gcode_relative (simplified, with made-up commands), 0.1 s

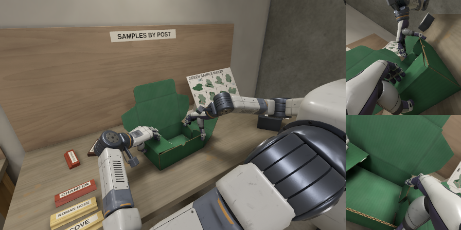R 555 26 75, 12 18 -98, 99 2 13, 96, tips 15 -20 118, 21 112 121, 6 120 117, -13 114 117, -28 111 97. L 570 246 78, 39 -41 -82, -10 87 -48, 56, tips 15 -12 124, 21 -86 125, 4 -81 125, -12 -82 122, -28 -84 109. Base. Camera -16 465 508, 78 -45 -43, -52 -86 -5

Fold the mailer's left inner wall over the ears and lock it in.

T2 G91 G1 X0.0 Y0.0 Z0.0 A0.0 B0.0 C0.0 S54.7
T2 M100 (index) -0.3 1.2 0.0
